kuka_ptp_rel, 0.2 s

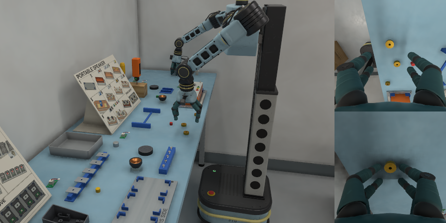R joints 75 66 -109 71 94 -49 -83, 487 -490 17, 14 -1 -99, 4 100 0, 36, tips 19 -26 131, 19 26 131, -19 26 131, -19 -25 131. L joints 45 112 -86 124 -89 48 7, 247 434 79, -1 -14 -99, 100 -4 0, 76, tips 19 44 131, 19 -47 131, -19 -47 131, -19 48 131. Torso joints 755. Base. Camera 64 1607 597, 21 -90 -39, -97 -22 -1

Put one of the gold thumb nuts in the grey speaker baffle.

R: PTP_REL {A1 -0.07, A2 -0.17, A3 0.05, A4 -0.26, A5 0.12, A6 -0.05, A7 -0.13}
R: GRIP(36.2)
L: PTP_REL {A1 -1.31, A2 -2.97, A3 -1.67, A4 -2.29, A5 -1.98, A6 -2.56, A7 0.96}
L: GRIP(54.6)
L: SET_thumb({thumb_x 0.0, thumb_y -6.7, thumb_z -0.1})
L: SET_index({index_x 0.0, index_y 7.2, index_z -0.2})
L: SET_middle({middle_x 0.0, middle_y 6.1, middle_z -0.1})
L: SET_ring({ring_x 0.0, ring_y -6.7, ring_z -0.1})
